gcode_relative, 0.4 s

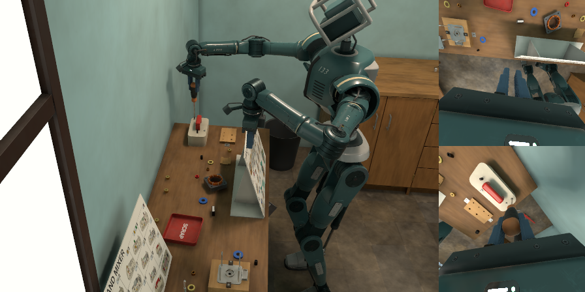R 586 -389 234, 0 -2 -100, 77 -64 1, 28. L 428 298 371, 0 0 -100, -32 -95 0, 13. Base. Camera 684 1619 1275, -9 -82 -56, -99 10 2

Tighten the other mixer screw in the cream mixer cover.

T1 G91 G1 X0.5 Y0.0 Z2.0 A-0.2 B-0.2 C-4.4 S0.0
